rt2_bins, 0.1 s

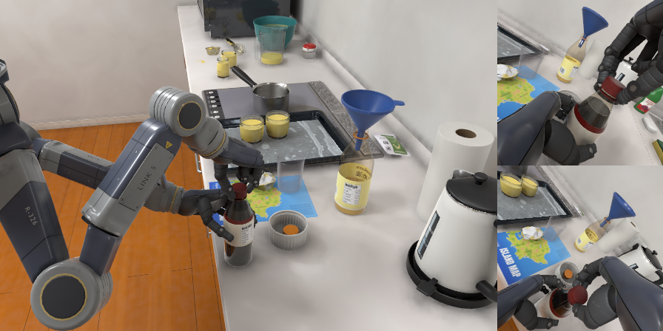R 384 -466 188, 0 0 -100, 94 -35 1, 22, tips 9 30 123, 25 65 125, 8 68 125, -10 43 56, -22 42 51. L 381 -469 87, -14 -90 -40, -99 17 -3, 50, tips 19 -17 124, 23 -81 126, 6 -83 126, -12 -83 122, -28 -77 109. Camera -144 -864 678, 68 48 -55, 57 -82 -1

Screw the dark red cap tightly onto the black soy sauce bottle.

0 128 128 128 128 128 128 236 128 128 128 128 128 128 128 128 128 128 128 128 128 128 128 128 128 128 128 128 128 162 128 128 128 128 128 128 128 128 128 128 128 128 128 128 128
